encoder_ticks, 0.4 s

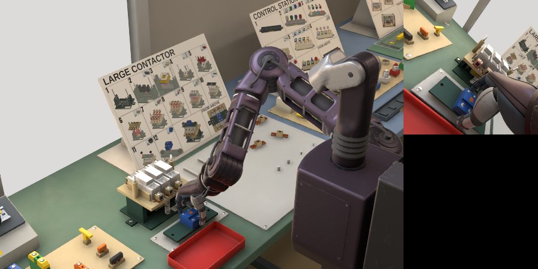R joints 112 6 -121 124 58 -73 127, 414 52 36, 0 0 -100, 100 0 0, 40, tips 12 4 105, 12 75 105, 6 37 57, -8 33 51, -19 34 46. Torso joints 606. Base. Camera -394 896 979, 58 -63 -52, -74 -67 -1
3319,2118,669,3454,2709,1216,3488,40,12,4,105,12,75,105,6,37,57,-8,33,51,-19,34,46,606,0,0,2048

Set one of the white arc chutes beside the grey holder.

3373,2140,706,3459,2776,1221,3443,33,13,8,105,13,72,106,6,37,62,-9,34,55,-18,33,49,606,0,0,2048
